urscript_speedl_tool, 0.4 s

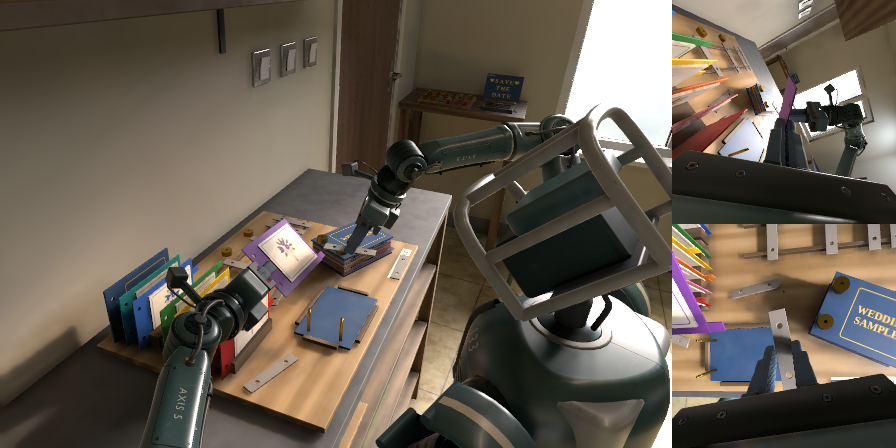R 53 500 863, -42 91 8, 20 1 98, 21. L -96 446 673, 33 9 94, 62 -77 -14, 1. Base. Camera 625, 2 47 88, 100 -4 0

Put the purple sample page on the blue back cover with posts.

speedl(in_tool([0.006, 0.120, 0.010, -0.16, -0.01, 0.32]), a=5) # right
rq_move(255) # right
speedl(in_tool([-0.113, 0.077, 0.065, 0.09, -0.07, -0.72]), a=5) # left
rq_move(254) # left
set_base([0.000, 0.000, 0.000])
